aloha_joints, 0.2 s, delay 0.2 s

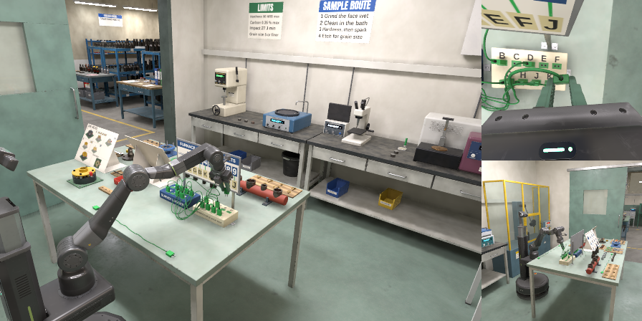R joints 21 51 19 5 89 -31, 735 -308 206, 37 -4 -93, 17 -98 11, 24. Torso joints 250. Base. Camera -378 -1280 948, 73 58 -36, 63 -77 4
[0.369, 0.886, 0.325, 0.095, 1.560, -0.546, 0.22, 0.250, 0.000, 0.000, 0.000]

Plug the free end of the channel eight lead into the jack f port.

[0.388, 0.831, 0.660, 0.255, 1.105, -0.475, 0.00, 0.250, 0.000, 0.000, 0.000]
